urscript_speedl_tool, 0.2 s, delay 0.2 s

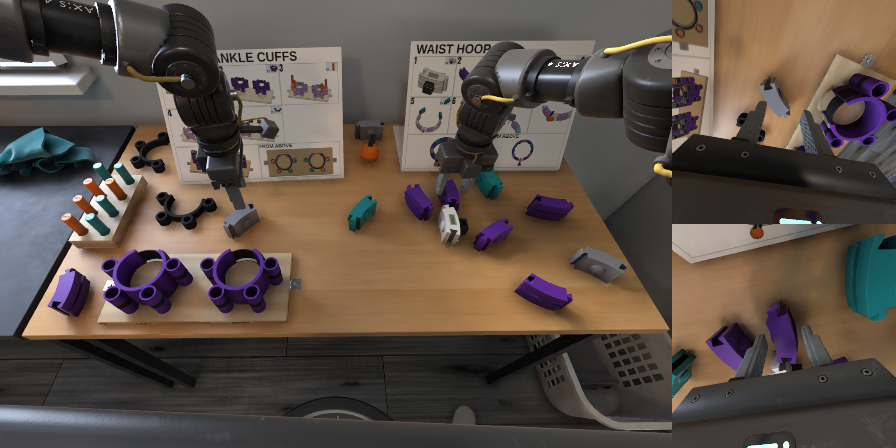R 272 561 509, 0 100 0, 100 0 6, 48. L -193 483 426, 0 100 0, 14 0 -99, 47. Head 2 54. Camera 612, 0 81 59, 100 0 0

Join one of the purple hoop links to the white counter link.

speedl(in_tool([0.002, 0.000, 0.000, 0.00, 0.00, 0.00]), a=5) # right
rq_move(229) # right
speedl(in_tool([0.000, 0.000, 0.000, 0.00, 0.00, 0.00]), a=5) # left
rq_move(145) # left
set_head([0.00, 0.00])
